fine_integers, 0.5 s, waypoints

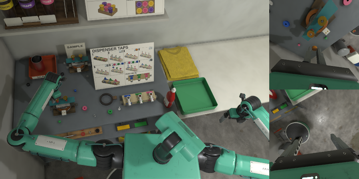R 307 -463 341, 0 0 -100, 0 -100 0, 110. L 475 613 180, -14 20 -97, -73 -69 -3, 17. Base. Camera -196 209 1453, 52 -8 -85, 0 -100 10
30739,-46306,34058,31408,7,-30,11000,47481,61269,18048,-27578,11810,3195,1702,0,0,0

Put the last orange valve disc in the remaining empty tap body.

30766,-46322,34046,31410,8,-27,11000,51556,41825,19942,-27581,11774,2920,1439,-2,4,3
